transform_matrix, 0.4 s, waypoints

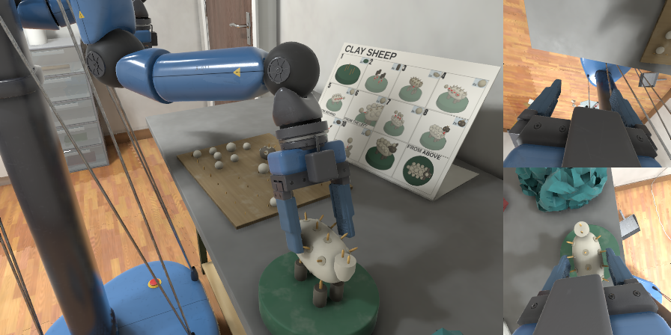R 291 -574 133, -1 -42 -91, -100 0 0, 69. L 177 216 201, -7 0 -100, 0 -100 0, 94. Base. Camera 59 -916 454, 32 82 -47, 92 -38 -4
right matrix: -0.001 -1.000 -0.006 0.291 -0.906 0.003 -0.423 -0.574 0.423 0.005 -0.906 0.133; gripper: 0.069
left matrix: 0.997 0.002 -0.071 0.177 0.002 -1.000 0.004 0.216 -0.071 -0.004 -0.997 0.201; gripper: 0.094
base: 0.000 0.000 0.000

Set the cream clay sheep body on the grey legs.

right matrix: -0.005 -1.000 0.005 0.291 -0.905 0.003 -0.426 -0.575 0.426 -0.007 -0.905 0.122; gripper: 0.059
